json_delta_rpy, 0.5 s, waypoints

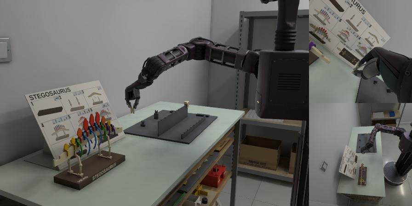R 609 -109 187, 5 -1 -100, 94 -33 5, 6, tips 13 26 105, 13 52 105, 6 37 56, -8 35 50, -18 34 45. Base. Camera 279 1065 474, 19 -96 -22, -98 -20 0

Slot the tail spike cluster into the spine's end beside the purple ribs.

{"arm": {"position": {"x": 34.6, "y": 93.9, "z": -13.3}, "rotation": {"roll": 0.1, "pitch": -0.3, "yaw": 0.1}, "grip": 0.00, "thumb": {"thumb_x": -0.2, "thumb_y": 5.0, "thumb_z": -1.5}, "index": {"index_x": 1.3, "index_y": -5.5, "index_z": -1.0}, "middle": {"middle_x": -0.1, "middle_y": 0.0, "middle_z": 0.8}, "ring": {"ring_x": -0.1, "ring_y": 0.4, "ring_z": 0.7}, "little": {"little_x": 0.2, "little_y": 0.0, "little_z": -0.1}}, "base": {"forward": 0.1, "left": 0.2, "turn_left": 0.0}}
